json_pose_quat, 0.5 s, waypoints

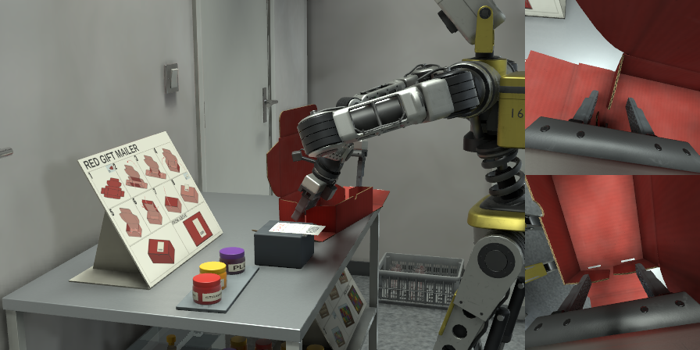R 448 -120 905, 1 14 -99, 100 1 1, 79. L 462 123 864, 50 -1 -86, -2 -100 0, 50. Base. Camera -384 1810 1355, 49 -85 -20, -87 -49 -2
{"right": {"position": [0.448, -0.120, 0.905], "rotation": [0.046, -0.703, -0.707, -0.053], "gripper": 0.079}, "left": {"position": [0.462, 0.123, 0.864], "rotation": [0.002, 0.965, -0.011, 0.261], "gripper": 0.050}, "base": [0.000, 0.000, 0.000]}

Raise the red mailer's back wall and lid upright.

{"right": {"position": [0.446, -0.119, 0.895], "rotation": [0.050, -0.704, -0.707, -0.049], "gripper": 0.080}, "left": {"position": [0.445, 0.125, 0.875], "rotation": [0.000, 0.993, -0.001, 0.119]}}
